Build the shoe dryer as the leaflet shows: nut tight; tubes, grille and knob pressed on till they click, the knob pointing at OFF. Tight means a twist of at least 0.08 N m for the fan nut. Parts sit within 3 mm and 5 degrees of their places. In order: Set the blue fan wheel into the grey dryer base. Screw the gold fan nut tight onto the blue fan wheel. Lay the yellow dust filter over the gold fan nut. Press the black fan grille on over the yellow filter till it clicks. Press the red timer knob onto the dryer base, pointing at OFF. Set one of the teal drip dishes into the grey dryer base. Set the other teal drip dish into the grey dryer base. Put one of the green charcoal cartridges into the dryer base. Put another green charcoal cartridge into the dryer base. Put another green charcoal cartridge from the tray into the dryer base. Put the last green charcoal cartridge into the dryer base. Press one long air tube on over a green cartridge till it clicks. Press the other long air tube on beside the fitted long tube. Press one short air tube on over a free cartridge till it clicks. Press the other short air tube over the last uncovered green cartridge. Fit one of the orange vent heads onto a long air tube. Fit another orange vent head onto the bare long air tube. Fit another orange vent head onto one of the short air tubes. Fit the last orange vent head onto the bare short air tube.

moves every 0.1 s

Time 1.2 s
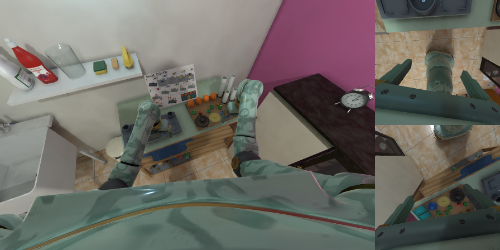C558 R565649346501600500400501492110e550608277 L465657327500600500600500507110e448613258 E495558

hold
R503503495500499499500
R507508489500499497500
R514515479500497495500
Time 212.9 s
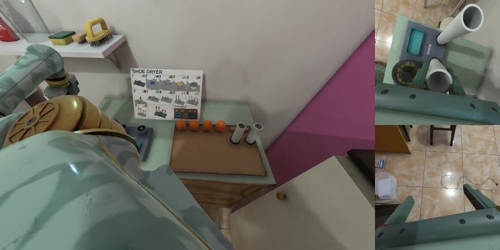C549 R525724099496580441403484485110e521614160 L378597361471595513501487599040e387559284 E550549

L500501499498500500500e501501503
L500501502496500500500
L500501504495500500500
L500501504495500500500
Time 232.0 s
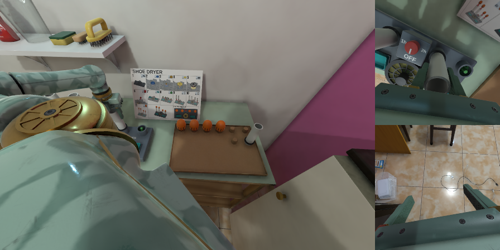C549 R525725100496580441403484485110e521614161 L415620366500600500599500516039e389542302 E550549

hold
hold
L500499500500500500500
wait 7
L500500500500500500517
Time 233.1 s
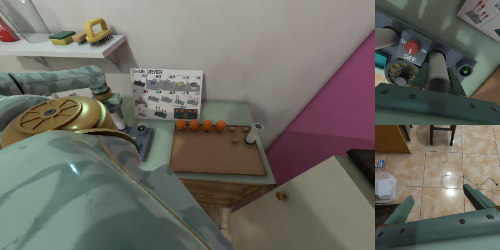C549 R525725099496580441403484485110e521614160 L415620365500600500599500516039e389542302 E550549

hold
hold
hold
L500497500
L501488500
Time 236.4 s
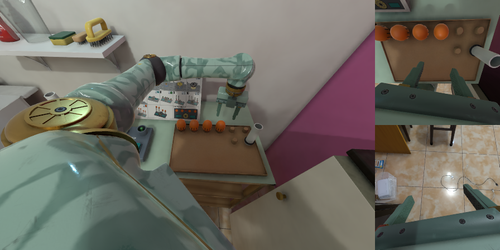C549 R525725099496580441403484485110e521614160 L549607355499600499595500469059e477554354 E550549

L556504497501506499500
L557504496501505499500
L556504497501505499500
L554507498501506499500
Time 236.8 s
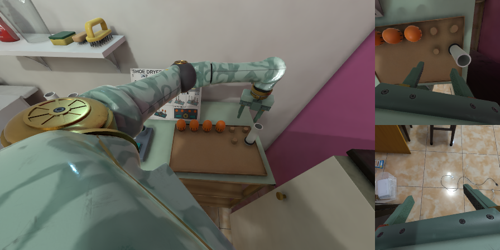C549 R525725099496580441403484485110e521614160 L572609353499600499592501462059e501556345 E550549

L548510498501505499500
L533513499501503499500
L518513500501502499500
L506509502
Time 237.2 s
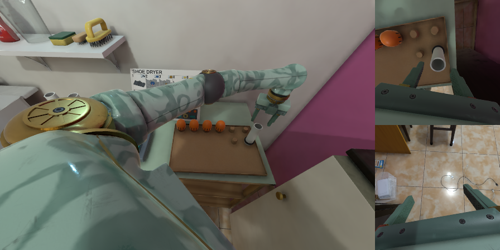C549 R525725100496580441403484485110e521614161 L587614352499600499590501457059e518556332 E550549

hold
hold
hold
hold
hold
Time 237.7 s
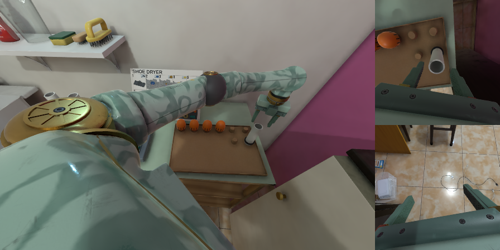C549 R525725099496580441403484485110e521614160 L587615352499600500590500457059e519556331 E550549

L499500501
hold
hold
L500500499
L499506498
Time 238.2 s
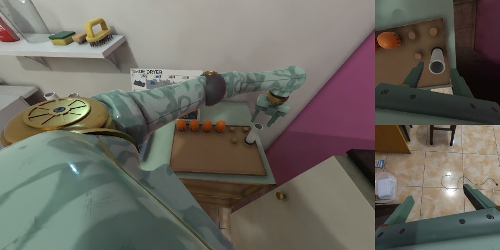C549 R525725099496580441403484485110e521614160 L587615353500600500590500457059e518557331 E550549

L498514496500500499500
L498520497
L499523499
L500524500
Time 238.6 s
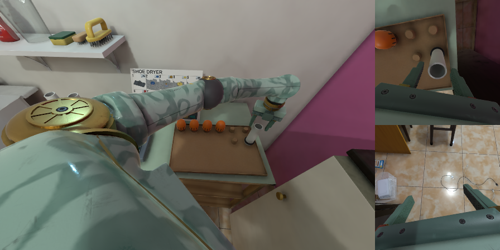C549 R525725099496580441403484485110e521614160 L587622352500600500590500457059e518561331 E550549

L500524499
L500521499
L500517500
L500510500
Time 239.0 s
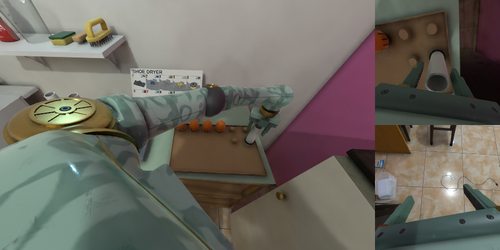C549 R525725099496580441403484485110e521614160 L587632351500600499590500457059e520564327 E550549

hold
hold
hold
L500499500500500500460
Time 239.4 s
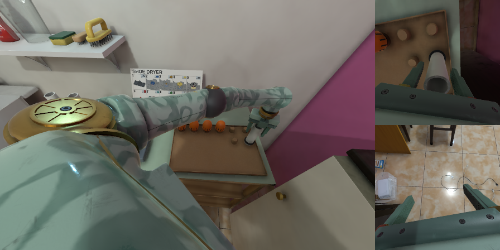C549 R525725099496580441403484485110e521614160 L587633351500600500590500457059e520565327 E550549

L500499500500500500460
L500500500500500500460
L500500500500500500490
L499500500500500500490
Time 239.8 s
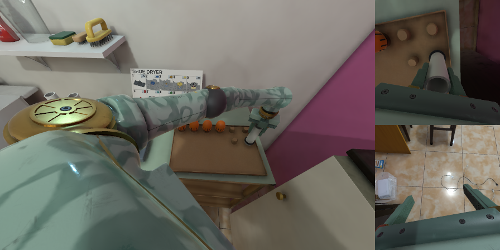C549 R525725099496580441403484485110e521614161 L587632352500600500590500457040e520565327 E550549

L499500500500500500490
hold
hold
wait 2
L500490500
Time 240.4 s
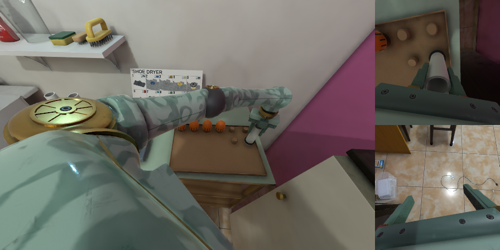C549 R525725099496580441403484485110e521614160 L587632352500600500590500457040e520565327 E550549

L499480500
L498470500
L493467500
L475472502500498501500
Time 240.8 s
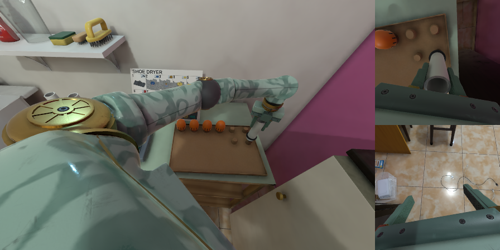C549 R525725099496580441403484485110e521614161 L585620352501600500590500457040e516561333 E550549

L456480504500495501500e452494540
L444486505500494502500e443496538
L442487505500494502500e444494531
L443489504500495502500e446492525
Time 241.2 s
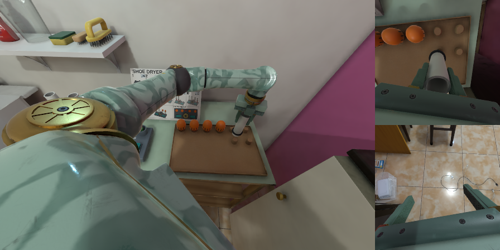C549 R525725099496580441403484485110e521614160 L563614354499600502593501464040e494559348 E550549

L442489504500495502500e446490520
L441490505499494503500
L442490505499494503500
L442492505500494502500
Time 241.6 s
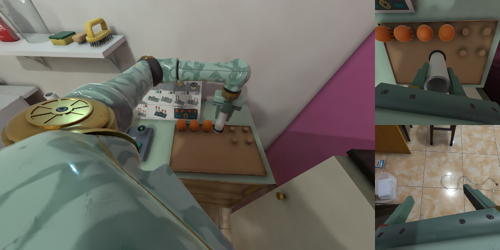C549 R525725099496580441403484485110e521614160 L539610356497600502596503472040e472555354 E550549

L442492505500494502500
L442493505500494502500
L442494505500494502500
L442495505500494502500
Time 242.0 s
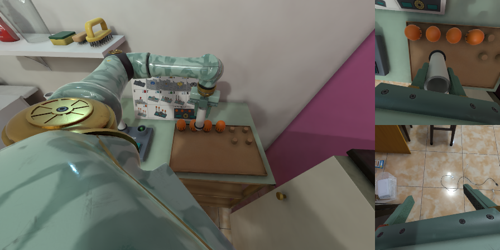C549 R525725099496580441403484485110e521614160 L515607358495600502598505480040e449551354 E550549

L442495504499494502500
L442496504499494502500
L442497505500494502500
L442498506500494502500
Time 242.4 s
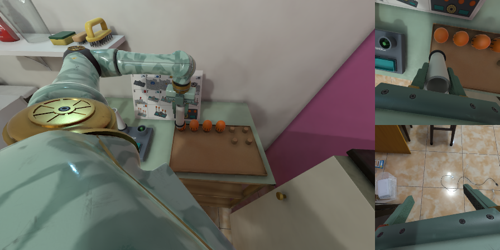C549 R525725099496580441403484485110e521614160 L492606360493600502599507488040e427546347 E550549

L442499505500494502500
L443500505500494502500
L443501505500494502500
L443501505500494502500
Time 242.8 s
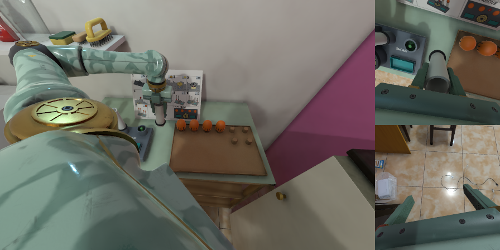C549 R525725099496580441403484485110e521614161 L468606362491600501600509497040e410539335 E550549

L443502504500494502500e470488466
L445505504500494502500e475492468
L451508504500495502500
L465511503500496502500
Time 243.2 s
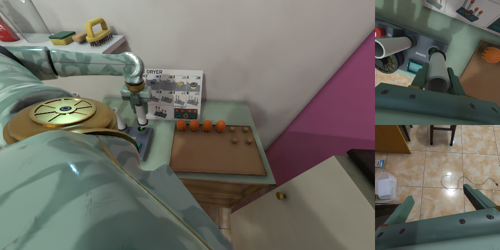C549 R525725099496580441403484485110e521614161 L446609364488599500599511505040e399535322 E550549

L480513502
L492509501
hold
hold
hold
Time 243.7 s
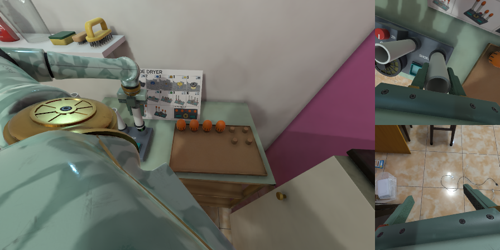C549 R525725099496580441403484485110e521614161 L443612364488599500599512506040e398535320 E550549

hold
hold
L501502499500500499500
L501504498499499499500
L501505498499499499500
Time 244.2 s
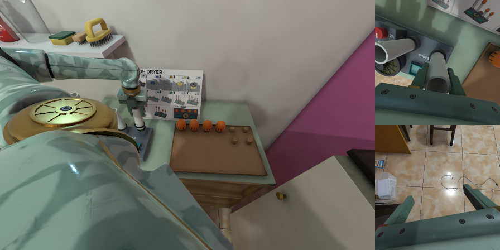C549 R525725099496580441403484485110e521614161 L443613364489599499599511506040e398535320 E550549

L500505499
L500505499
L500505499
L500505500
